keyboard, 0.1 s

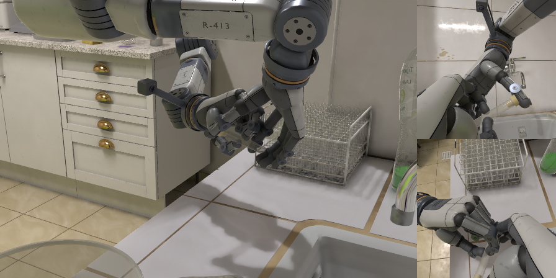R 44 229 657, -66 73 18, 68 47 56, 88, tips 14 -5 125, 21 95 127, 2 101 125, -12 97 121, -28 97 106. L 56 234 654, 24 43 -87, -66 73 18, 0, tips 18 -35 107, 19 -55 109, 7 -45 63, -10 -43 55, -22 -42 51. Camera 358, 0 33 94, 100 -1 0

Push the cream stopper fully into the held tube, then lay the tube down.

R> x46 thumb 1 11 -1 index 0 -7 1 middle 0 -3 1 L> x1
